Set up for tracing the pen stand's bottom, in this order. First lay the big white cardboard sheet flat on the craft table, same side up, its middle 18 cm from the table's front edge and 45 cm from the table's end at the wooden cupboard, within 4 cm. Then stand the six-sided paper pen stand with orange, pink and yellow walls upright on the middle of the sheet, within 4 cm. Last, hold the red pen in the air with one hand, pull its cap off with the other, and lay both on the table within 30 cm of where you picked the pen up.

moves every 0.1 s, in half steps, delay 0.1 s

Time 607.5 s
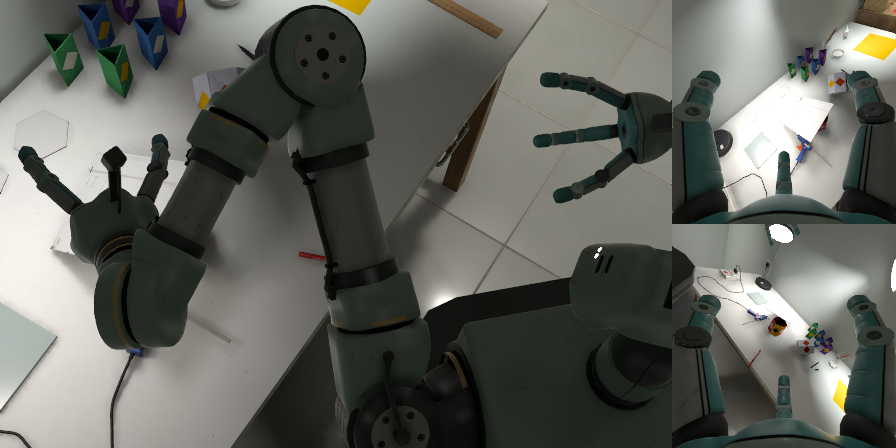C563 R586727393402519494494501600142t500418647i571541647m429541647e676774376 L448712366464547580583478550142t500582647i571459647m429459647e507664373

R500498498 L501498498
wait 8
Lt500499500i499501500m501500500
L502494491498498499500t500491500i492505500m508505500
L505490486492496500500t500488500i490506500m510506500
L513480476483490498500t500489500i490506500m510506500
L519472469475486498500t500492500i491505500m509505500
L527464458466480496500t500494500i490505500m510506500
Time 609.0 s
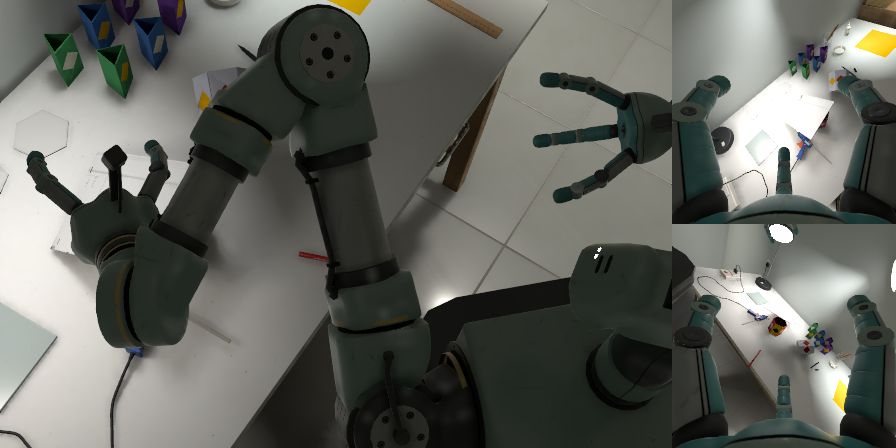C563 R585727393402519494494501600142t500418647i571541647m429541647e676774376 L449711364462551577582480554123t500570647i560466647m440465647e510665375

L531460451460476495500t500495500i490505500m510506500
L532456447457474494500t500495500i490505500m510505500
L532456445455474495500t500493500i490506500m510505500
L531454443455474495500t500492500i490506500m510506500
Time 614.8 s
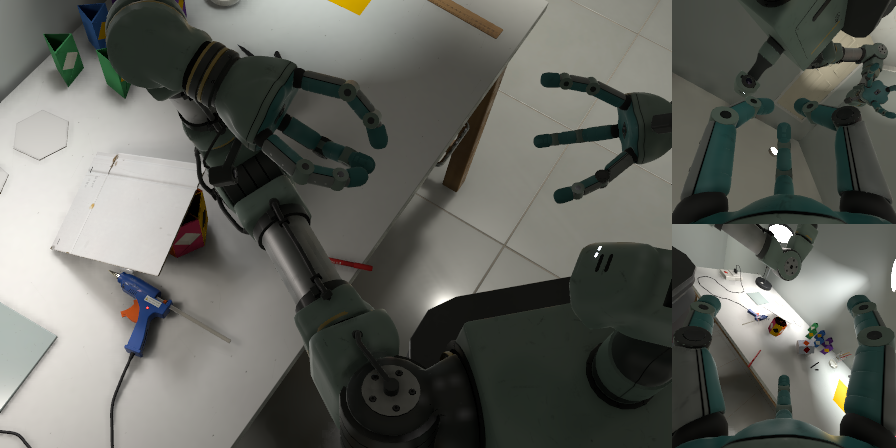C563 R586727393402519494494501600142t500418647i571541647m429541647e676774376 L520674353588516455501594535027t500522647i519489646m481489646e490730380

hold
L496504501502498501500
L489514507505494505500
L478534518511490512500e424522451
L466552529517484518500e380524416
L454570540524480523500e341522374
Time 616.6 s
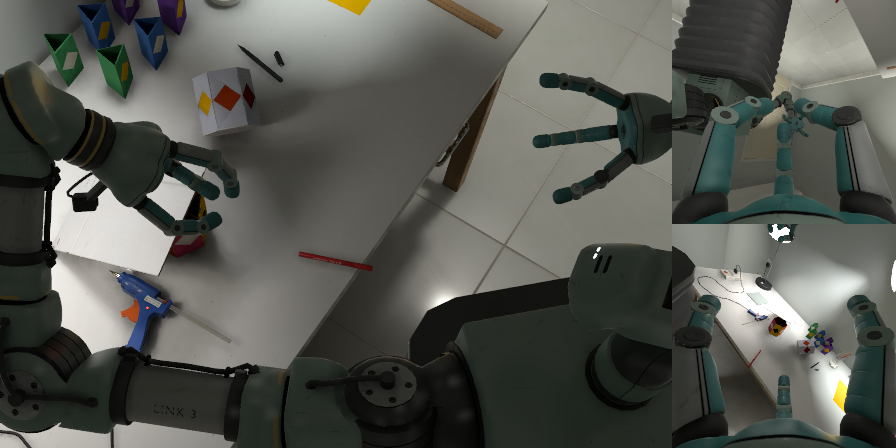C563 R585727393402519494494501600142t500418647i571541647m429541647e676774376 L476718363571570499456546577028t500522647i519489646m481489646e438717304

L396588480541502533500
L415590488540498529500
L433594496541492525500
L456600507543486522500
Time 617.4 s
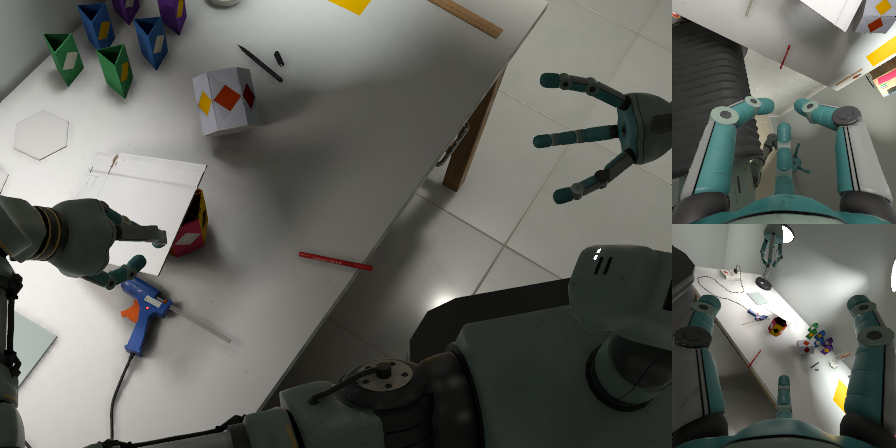C563 R586727393402519494494501600142t500418647i571541647m429541647e676774376 L455750364550579537444497583028t500522647i519489646m481489646e442700273

L497622530547474513500
L499616529545474514500
L502608526543472516500
L508592525538470520500
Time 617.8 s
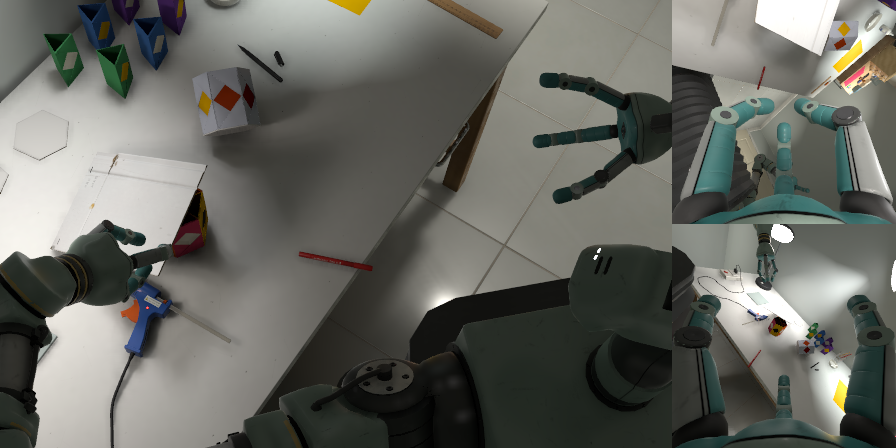C563 R585727393402519494494501600142t500418647i571541647m429541647e676774376 L453768370539570560434475571028t500522647i519489646m481489646e443702269

L512576522532466521500
L513554518524468521500
L514534515517474518500
L515520513514480515500
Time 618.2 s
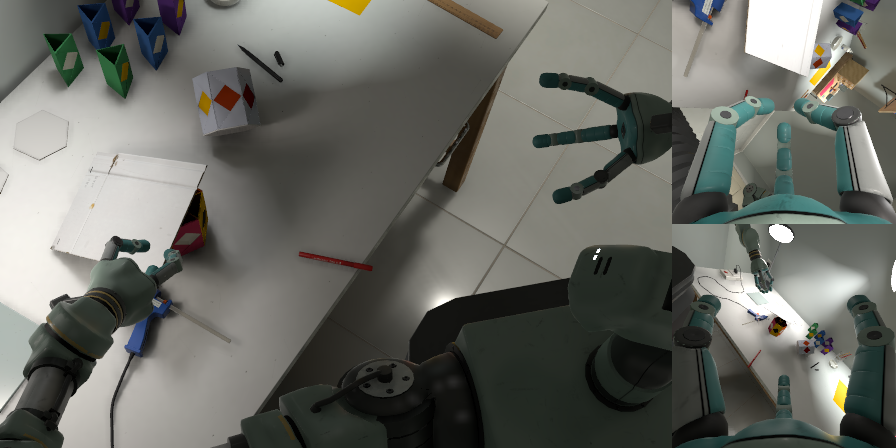C563 R585727393402519494494501600142t500418647i571541647m429541647e676774376 L454780373520562576428457554028t500522647i519489646m481489646e442703271

L515514513512482514500
L518516514510482514500
L521524519507476519500
L527532526504470526500
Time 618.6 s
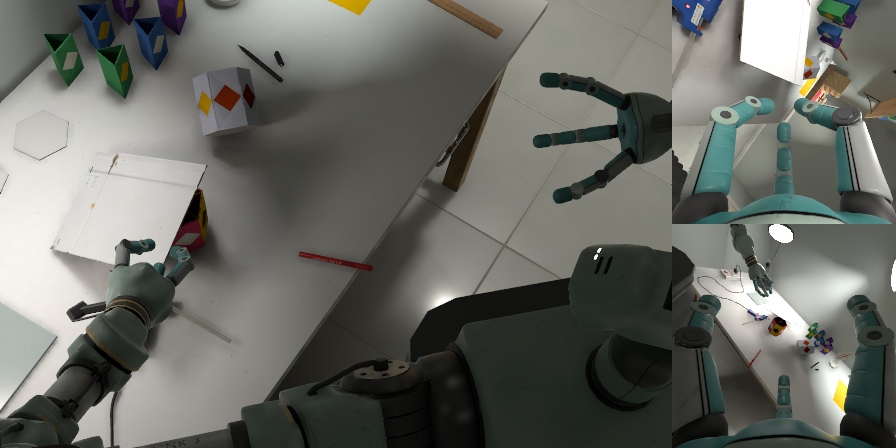C563 R585727393402519494494501600142t500418647i571541647m429541647e676774376 L456783376508558581426449544028t500522647i519489646m481489646e440701279

L535542533501466531500
L540550536496462536500
L540554537495462536500e504692542
L542554537493460537500e521718544
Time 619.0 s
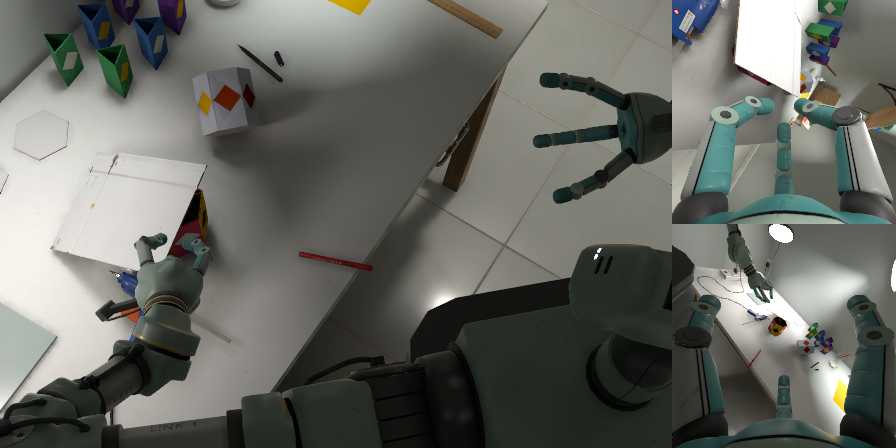C563 R585727393402519494494501600142t500418647i571541647m429541647e676774376 L460789382485556582429437530028t500522647i519489646m481489646e438719287

L539550534494464534500
L537540532495468530500
L529528528496474524500
L524520521498482517500
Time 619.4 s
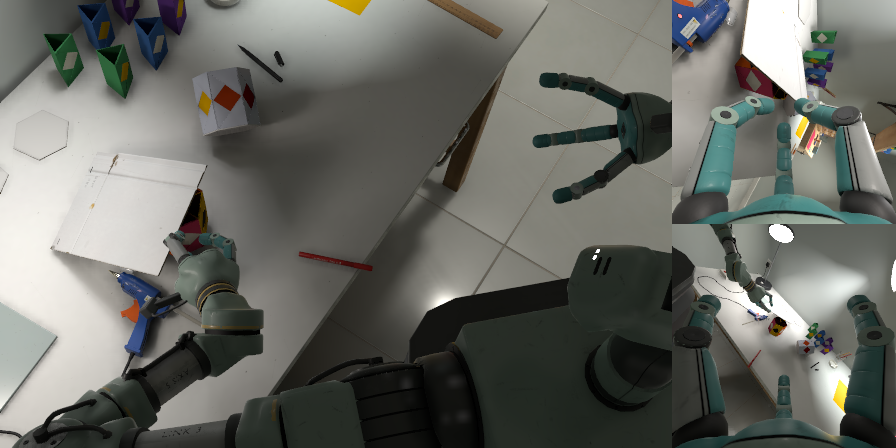C563 R585727393402519494494501600142t500418647i571541647m429541647e676774376 L465797387461553575436426520028t500522647i519489646m481489646e444748293

L513510511499488513500
L507504504
hold
hold
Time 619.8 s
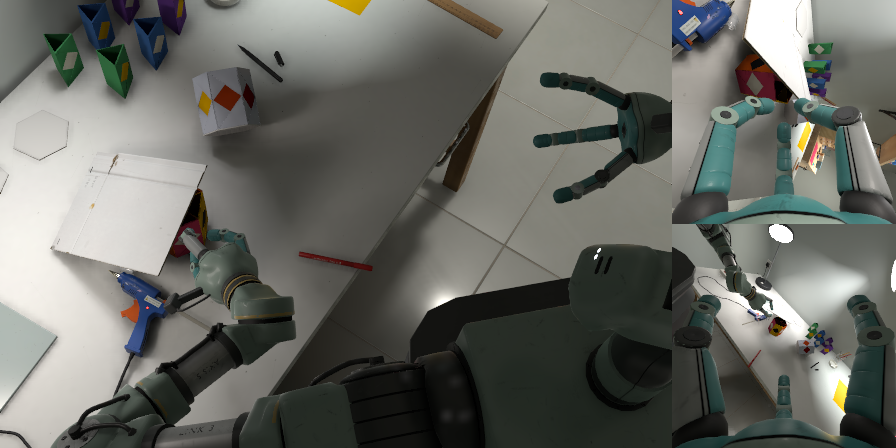C563 R586727393402519494494501600142t500418647i571541647m429541647e676774376 L467799389453551572440422516028t500522647i519489646m481489646e448756296

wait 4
L502496500
hold
hold
L499498504
L494502510
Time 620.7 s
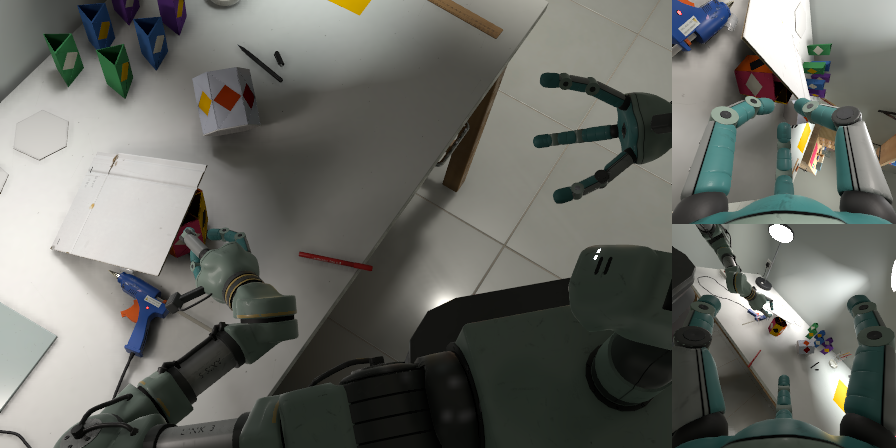C563 R585727393402519494494501600142t500418647i571541647m429541647e676774376 L467799390453551572440422516028t500522647i519489646m481489646e448757296

L484508520
L477512530
L469518541501500498500
L462520546
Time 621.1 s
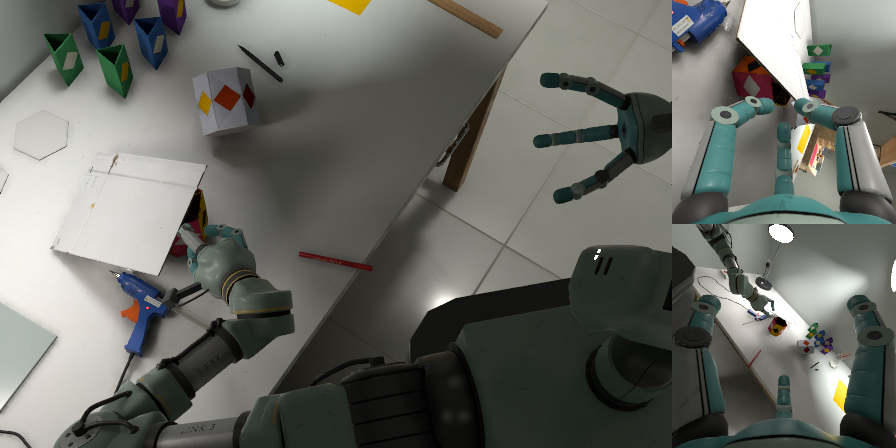C563 R586727393402519494494501600142t500418647i571541647m429541647e676774376 L465801393453551572440422516028t500522647i519489646m481489646e448757298

L462522548
L465520544502502500500
L474514535
L481508523
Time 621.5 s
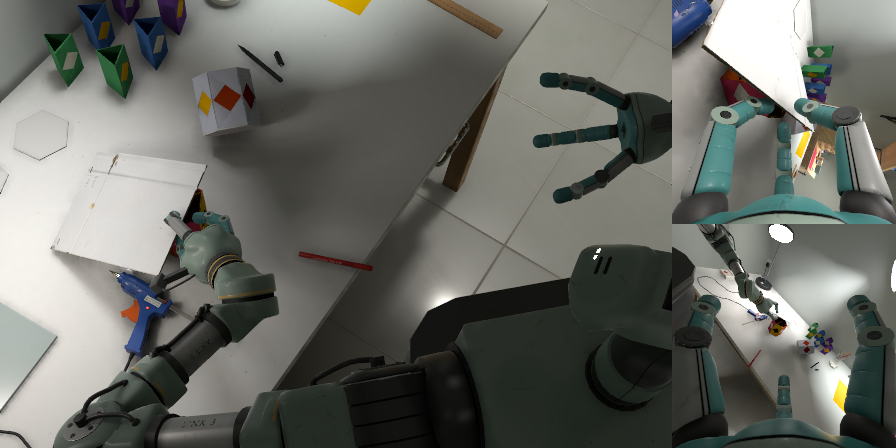C563 R585727393402519494494501600142t500418647i571541647m429541647e676774376 L459805401453551572439422515028t500522647i519489646m481489646e449758301

L489502513
hold
hold
hold
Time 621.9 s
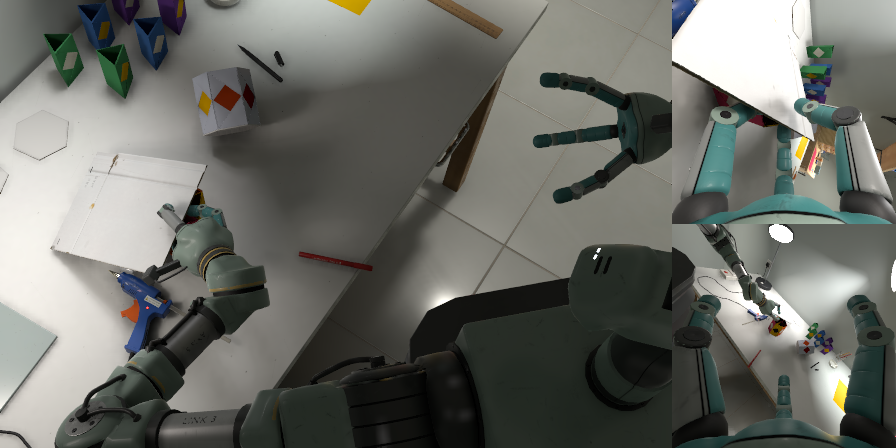C563 R585727393402519494494501600142t500418647i571541647m429541647e676774376 L457806403454551573439422515028t500522647i519489646m481489646e449758302

hold
Lt500495500i496502500m504502500
hold
Lt500495500i496502500
Lt500495500i496502500m504502500
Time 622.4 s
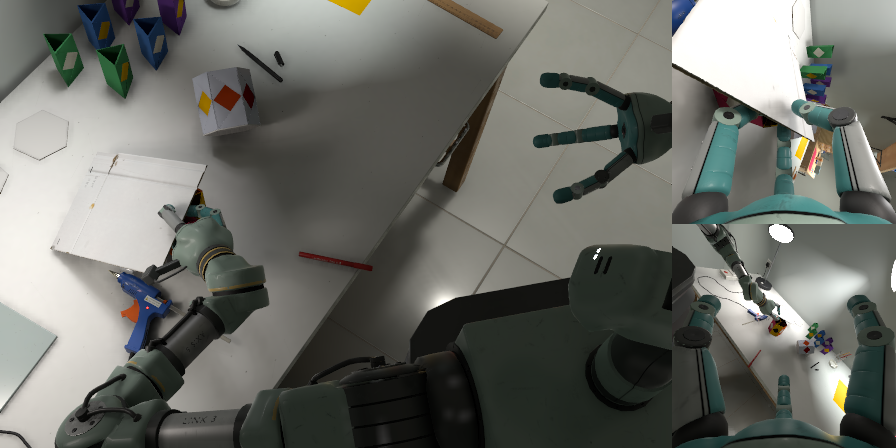C563 R585727393402519494494501600142t500418647i571541647m429541647e676774376 L457806403454551573439422515020t500517647i516491646m484491646e449758302

Lt500495500i496502500m504502500
Lt500495500i496502500m504502500
Lt500495500i496502500m504502500
Lt500495500i496503500m504502500
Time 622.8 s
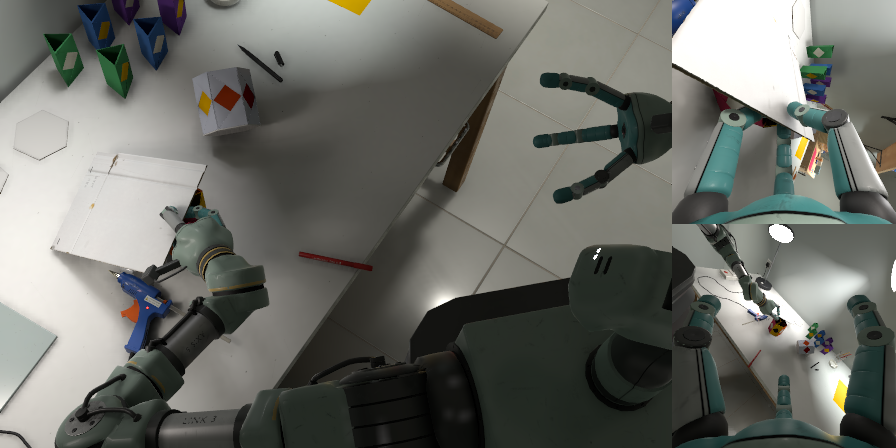C563 R585727393402519494494501600142t500418647i571541647m429541647e676774376 L457806403454551573439422515010t500512647i511493647m488493646e449758302

Lt500495500i496503500m504503500
Lt500500499i499501500m504503500
Li500500499m505504499
Lm506504499
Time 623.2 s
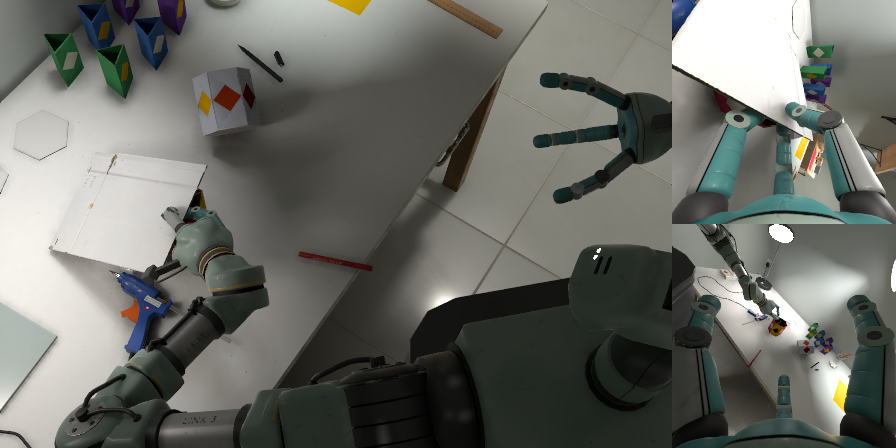C563 R585727393402519494494501600142t500418647i571541647m429541647e676774376 L457806403454551573439422515006t500512647i510494647m491494647e449758302

Lt500497499i497502499m502502499
Lt500486494i484509491m514509490
Lt500476486i472516479m526516477
Lt500470479i467520468m533520467
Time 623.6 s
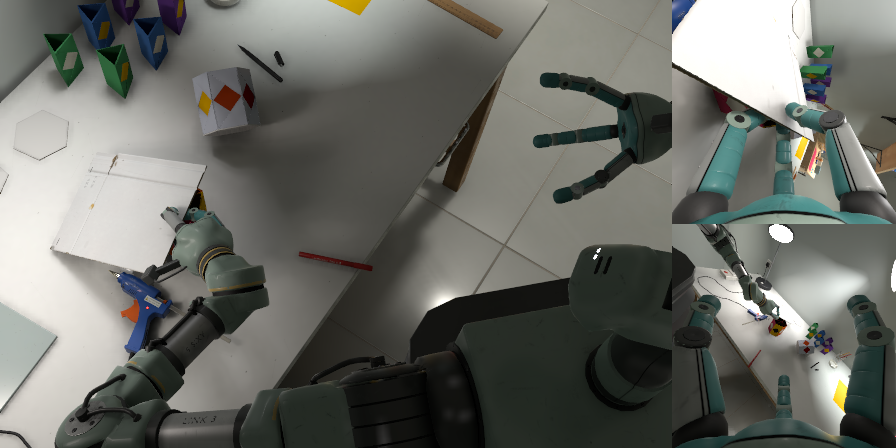C563 R585727393402519494494501600142t500418647i571541647m429541647e676774376 L457806403454551573439422515000t500509646i506495645m495496646e449758302

L501494498500500502500
L503490497501502506500
L505478495503504512500i469519470
L507466494505506521500
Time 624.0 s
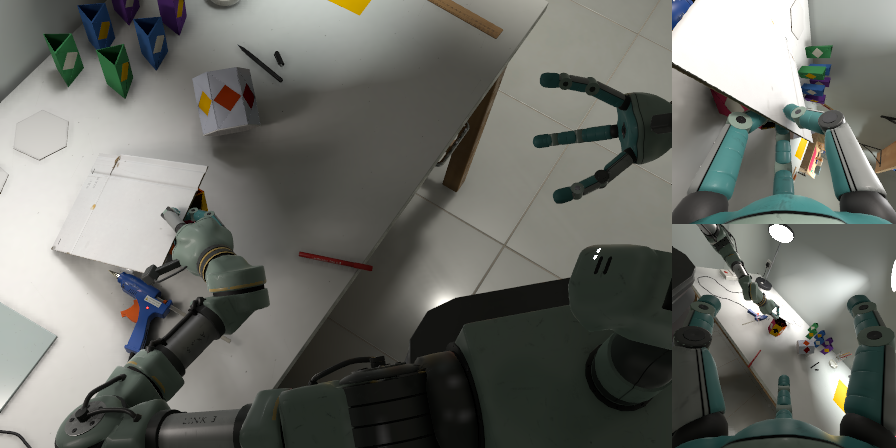C563 R585727393402519494494501600142t500418647i571541647m429541647e676774376 L457805403453549573441421515000t500508646i505495645m495496646e449758302

L511452495508510531500
L516442500510512541500
L527440510513516544500
L542442527513520546500
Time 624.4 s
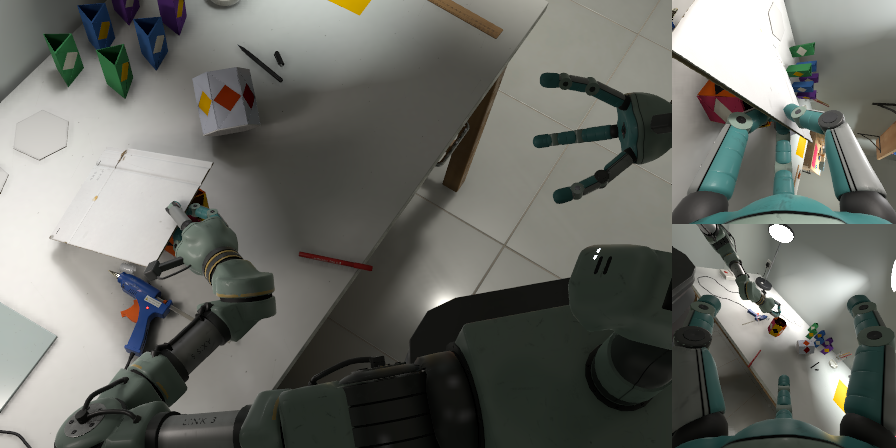C563 R585727393402519494494501600142t500418647i571541647m429541647e676774376 L459797403450537578457411515000t500508646i505496645m495496645e449758301

L557450546515524544500
L571460563514526540500
L584470574512530534500
L598478581511532526500
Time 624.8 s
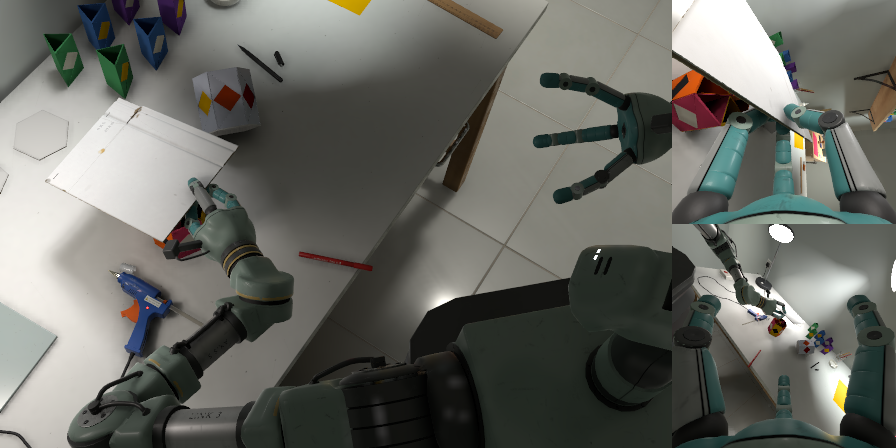C563 R585727393402519494494501600142t500418647i571541647m429541647e676774376 L468790411454520586479403512000t500508646i505496645m495496645e452763307

L609484584507536519500
L618490584504536509500e529520577
L621492583503538503500
L623494583500540502500
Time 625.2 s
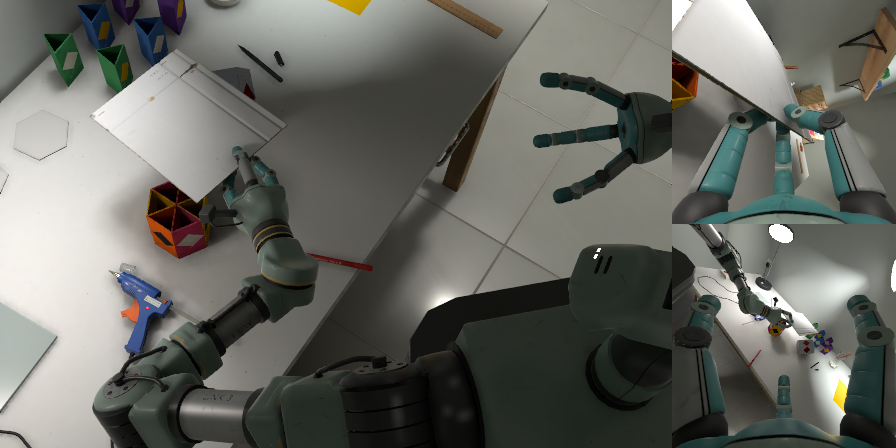C563 R586727393402519494494501600142t500418647i571541647m429541647e676774376 L486789425470515594489401512000t500508646i505496645m495496645e457767318

L625496582500540500500
L627498580500540500500
L628504578500540500500
L631508571500540500500
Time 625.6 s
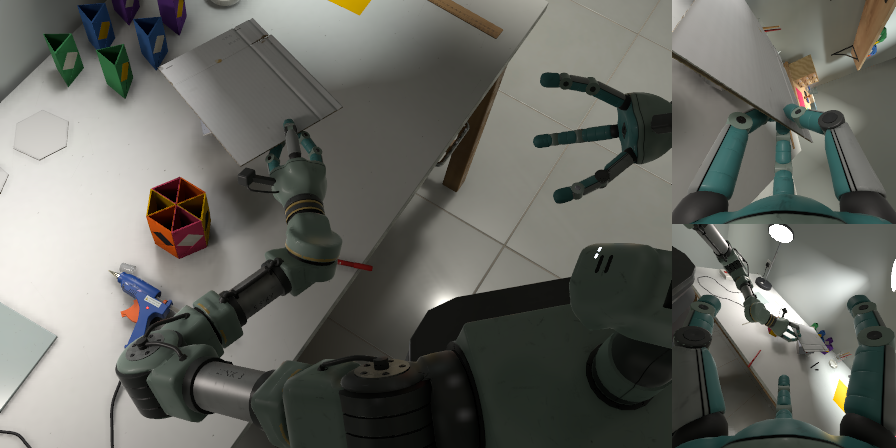C563 R586727393402519494494501600142t500418647i571541647m429541647e676774376 L506789438490514598492401514000t500508646i505496645m495496645e463769330

L634514566500538500500
L634520560500536500500
L633526556500534500500e560510576
L628534551500532500500e563508573
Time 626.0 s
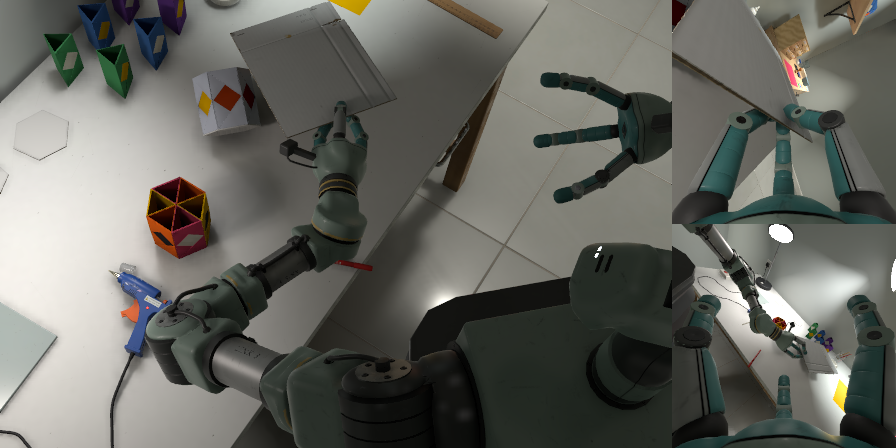C563 R586727393402519494494501600142t500418647i571541647m429541647e676774376 L527792448509514599494401515000t500508646i505496645m495496645e472771341

L611546541498528499500e560510561
L588564530493524498500e558516543
L558582517489516497500
L530600505485510498500
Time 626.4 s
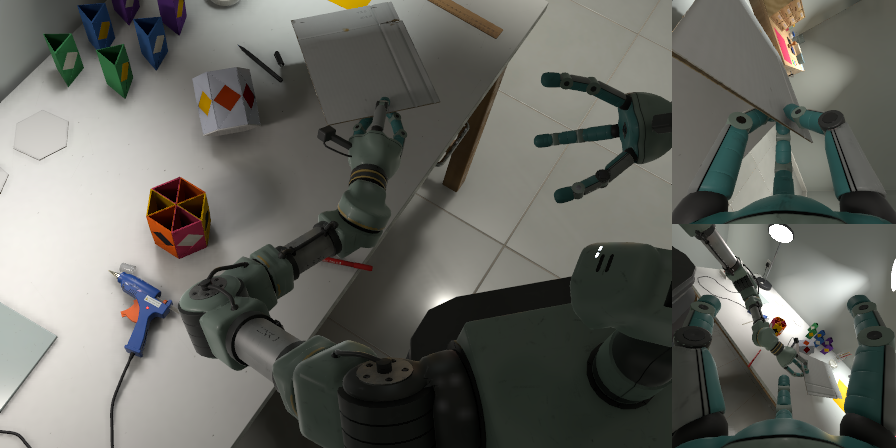C563 R586727393402519494494501600142t500418647i571541647m429541647e676774376 L543801453522517596496402518000t500508646i505496645m495496645e481773349

L510606498485506498500
L497602495485502498500
L497588495487502497500
L495570495491500498500
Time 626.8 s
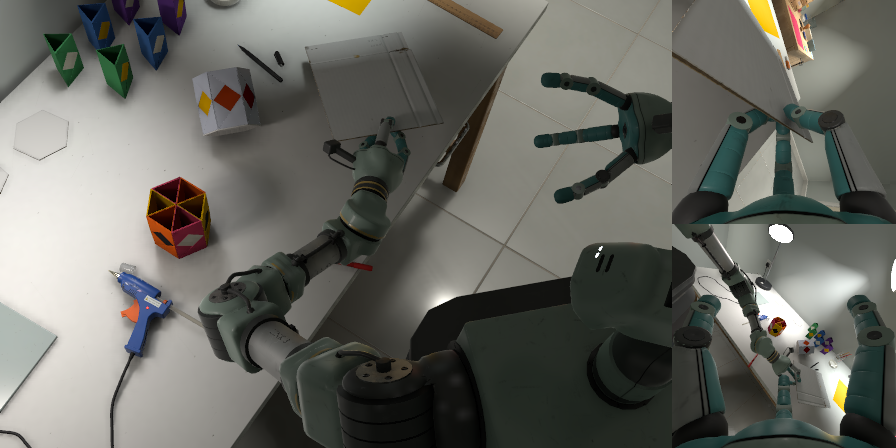C563 R586727393402519494494501600142t500418647i571541647m429541647e676774376 L544817453524524594495403526000t500508646i505496645m495496645e486778348

L499552496493500498500
L499534496
L500520498
L500510498498500500500
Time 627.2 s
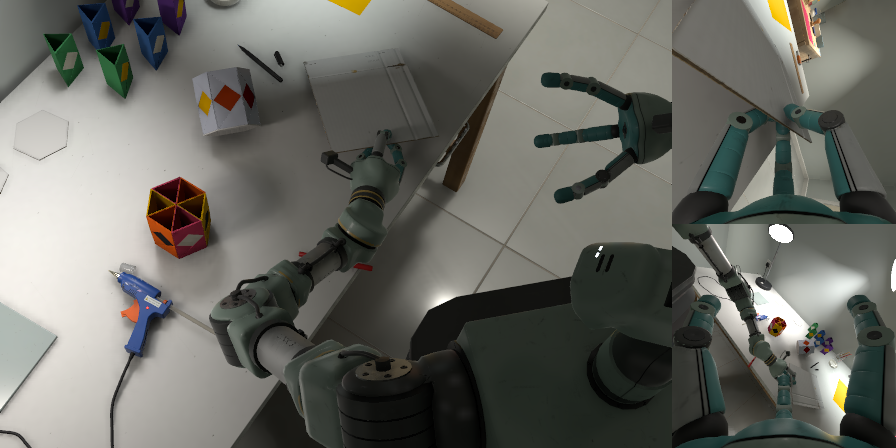C563 R586727393402519494494501600142t500418647i571541647m429541647e676774376 L544824453525526593494404528000t500508646i505496645m495496645e489781347

hold
L500498498
hold
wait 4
L497496497
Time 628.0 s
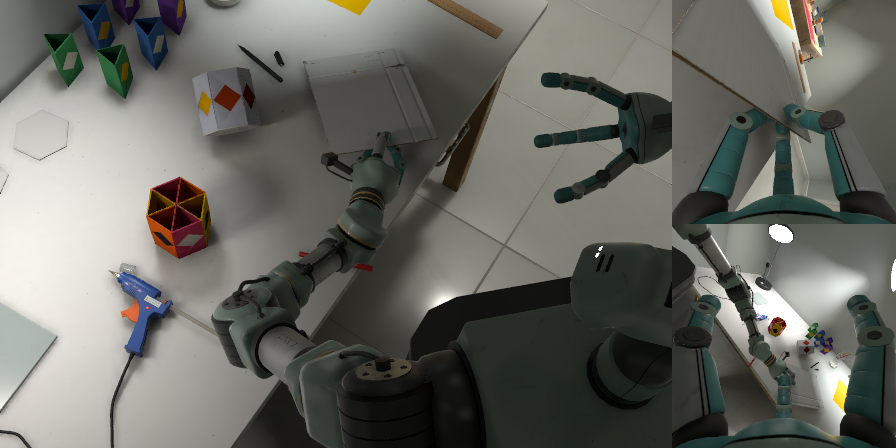C563 R586727393402519494494501600142t500418647i571541647m429541647e676774376 L544825453525527593494404529000t500508646i505496645m495496645e489781347

hold
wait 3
L501500498499498502500t500485491i483511487m518511486
L501504498498494507500t500499500i499500500m501500500
L503510497495488512500t500501500i501499500m499499500
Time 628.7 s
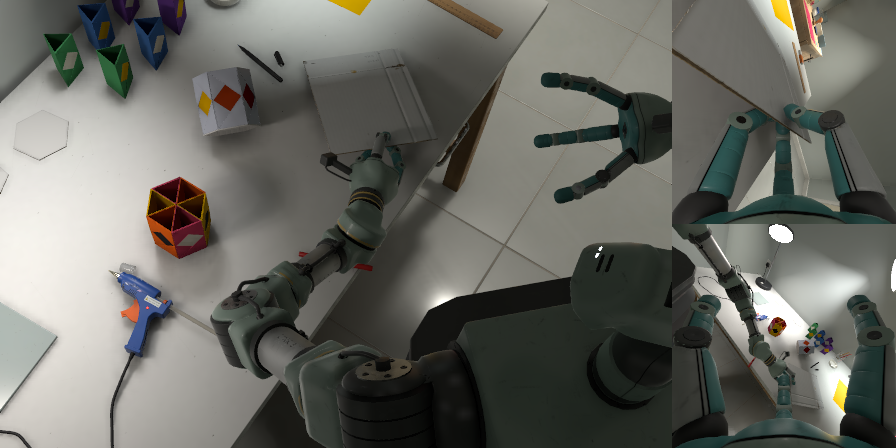C563 R586727393402519494494501600142t500418647i571541647m429541647e676774376 L543825453524527593495404529000t500509646i505496645m495496646e489780347

L505516497490484517500t500502500i502499500m498499500
L507520494482480517500t500503499i503499499m497499499
L507520494475476516500t500508499i507497500m492496500
L506516492468474512500t500518500i516492501m485492501
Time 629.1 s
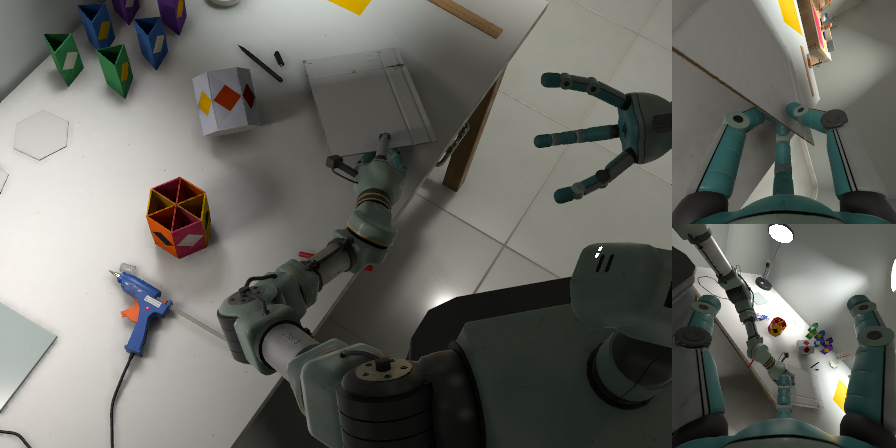C563 R586727393402519494494501600142t500418647i571541647m429541647e676774376 L544828453514534593500406534006t500513646i508494645m492494646e492780350

L504514493463474509500t500515500i515493501m485493501
L504510493458476504500t500509501i511495501
L504510493457476500500
L504508493454478499500
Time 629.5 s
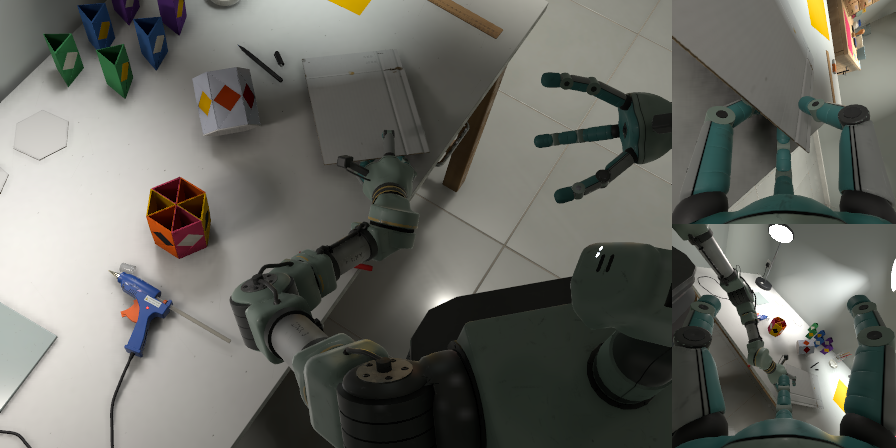C563 R586727393402519494494501600142t500418647i571541647m429541647e676774376 L544831452500551586498414551038t500528646i523486646m477487647e497778355

L504508493454480497500
L502504493452482497500
L502504493452486495500
L502502491451490494500
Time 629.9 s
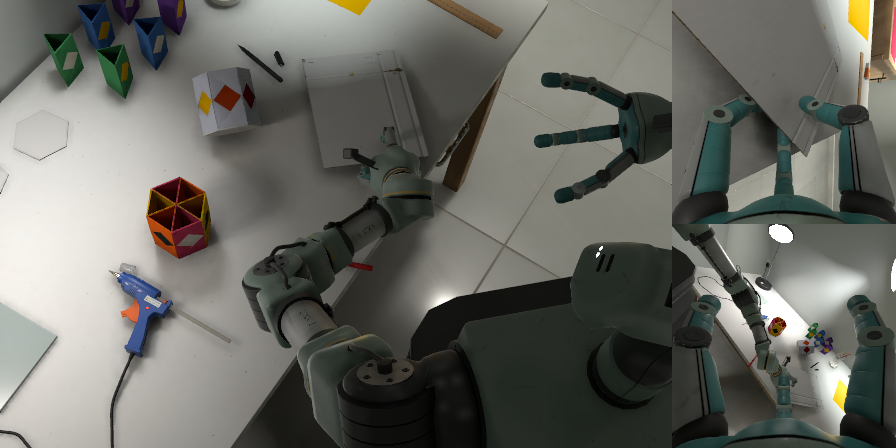C563 R586727393402519494494501600142t500418647i571541647m429541647e676774376 L544833451492570571491429570039t500528647i524486646m476486647e501775361

L502502491451492492500
L500502492451494492500
L502502491451494492500
L502496491454496491500
